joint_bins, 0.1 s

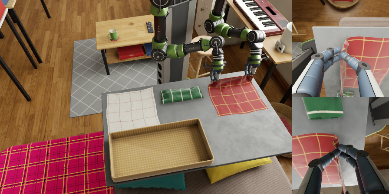R joints -49 -8 122 -38 -96 -121, 365 -21 73, 0 0 -100, -94 35 0, 0, tips 0 -9 145, 12 4 146, -12 4 147. L joints 1 -13 126 17 -76 156, 439 189 73, 0 0 -100, 91 -41 0, 0, tips 0 6 146, 12 -7 148, -12 -6 147. Torso joints 606. Base. Camera 1045 -811 1115, -57 27 -78, 48 88 -5

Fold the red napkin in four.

136 131 129 130 129 120 0 128 128 128 128 128 128 128 128 128 124 135 125 125 125 133 0 128 128 128 128 128 128 128 128 128 128 128 128 128
